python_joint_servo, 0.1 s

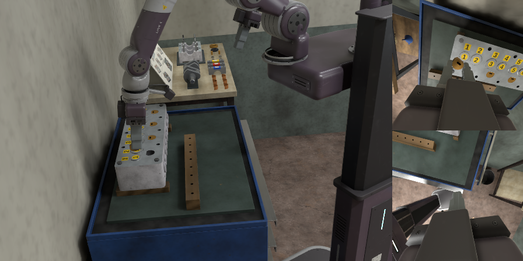R joints -43 16 28 96 37 27 -76, 343 160 272, 2 40 -92, 100 -4 0, 0. L joints 86 52 -6 102 3 26 -21, 100 654 175, 3 12 -99, 93 -38 -1, 26. Torso joints 959. Base. Camera -854 950 736, 78 -39 -48, -48 -87 -8
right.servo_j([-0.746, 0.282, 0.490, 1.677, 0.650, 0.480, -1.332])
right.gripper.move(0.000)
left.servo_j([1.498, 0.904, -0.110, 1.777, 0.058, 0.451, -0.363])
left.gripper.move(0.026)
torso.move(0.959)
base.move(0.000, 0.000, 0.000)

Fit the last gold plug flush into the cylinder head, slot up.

right.servo_j([-0.748, 0.284, 0.488, 1.676, 0.649, 0.479, -1.329])
left.servo_j([1.429, 0.846, -0.052, 1.908, -0.042, 0.318, 0.118])
left.gripper.move(0.000)
